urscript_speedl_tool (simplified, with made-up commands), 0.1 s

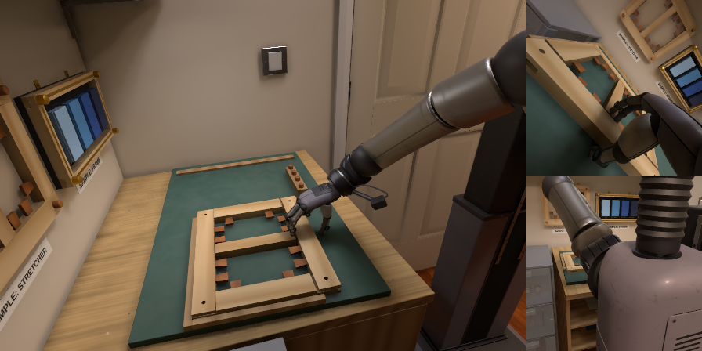R 63 412 509, -24 97 -3, -96 -24 -15, 52, tips 13 4 104, 20 72 104, 5 66 103, -8 34 55. Base. Camera 449, -4 46 88, 100 8 0

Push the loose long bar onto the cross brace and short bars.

speedl(in_tool([0.001, 0.005, -0.025, -0.12, 0.00, 0.01]), a=5)
rq_move(51)
set_thumb([0.000, 0.000, 0.000])
set_index([-0.003, 0.017, 0.004])
set_middle([0.004, 0.029, 0.002])
set_ring([0.000, 0.000, 0.000])
set_base([0.000, 0.000, 0.00])
